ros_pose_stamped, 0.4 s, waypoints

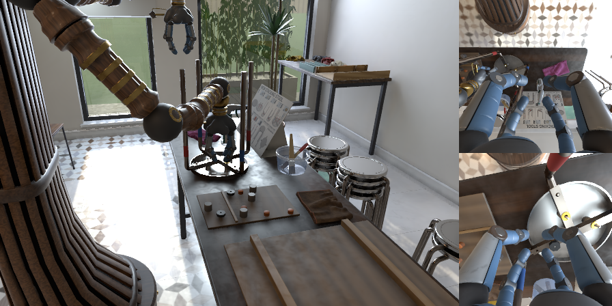R 607 54 107, 1 0 -100, 81 58 1, 44, tips 0 -32 179, 32 0 179, 1 32 179, -31 0 179. L 505 370 495, 0 0 -100, -71 70 0, 51, tips 0 36 179, 36 0 179, 0 -35 179, -36 0 179. Base. Camera 301 -1199 685, 24 88 -40, 96 -26 1
right_pose: {position: {x: 0.6071, y: 0.0539, z: 0.1073}, orientation: {x: 0.456, y: 0.890, z: 0.002, w: 0.003}}
right_gripper: {position: 0.0444}
right_thumb: {thumb_x: 0.0000, thumb_y: -0.0318, thumb_z: 0.1790}
right_index: {index_x: 0.0321, index_y: -0.0001, index_z: 0.1794}
right_middle: {middle_x: 0.0006, middle_y: 0.0322, middle_z: 0.1787}
right_ring: {ring_x: -0.0311, ring_y: 0.0005, ring_z: 0.1789}
left_pose: {position: {x: 0.5045, y: 0.3696, z: 0.4950}, orientation: {x: 0.385, y: -0.923, z: -0.002, w: 0.000}}
left_gripper: {position: 0.0512}
left_thumb: {thumb_x: 0.0000, thumb_y: 0.0355, thumb_z: 0.1787}
left_index: {index_x: 0.0358, index_y: 0.0002, index_z: 0.1786}
left_middle: {middle_x: 0.0004, middle_y: -0.0353, middle_z: 0.1787}
left_ring: {ring_x: -0.0358, ring_y: -0.0003, ring_z: 0.1787}
base: {forward: 0.0000, left: 0.0000, turn_left: 0.000}

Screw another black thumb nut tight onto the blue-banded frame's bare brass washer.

right_pose: {position: {x: 0.5734, y: -0.0016, z: 0.1066}, orientation: {x: 0.254, y: 0.967, z: -0.001, w: 0.002}}
right_gripper: {position: 0.0447}
right_index: {index_x: 0.0320, index_y: -0.0001, index_z: 0.1794}
right_middle: {middle_x: 0.0005, middle_y: 0.0321, middle_z: 0.1787}
right_ring: {ring_x: -0.0316, ring_y: 0.0007, ring_z: 0.1781}
left_pose: {position: {x: 0.5648, y: 0.3201, z: 0.5100}, orientation: {x: 0.456, y: -0.890, z: -0.002, w: 0.003}}
left_gripper: {position: 0.0513}
left_thumb: {thumb_x: 0.0000, thumb_y: 0.0351, thumb_z: 0.1787}
left_index: {index_x: 0.0362, index_y: 0.0002, index_z: 0.1787}
left_middle: {middle_x: 0.0004, middle_y: -0.0350, middle_z: 0.1789}
left_ring: {ring_x: -0.0359, ring_y: -0.0003, ring_z: 0.1787}
base: {forward: -0.0001, left: 0.0000, turn_left: 0.000}
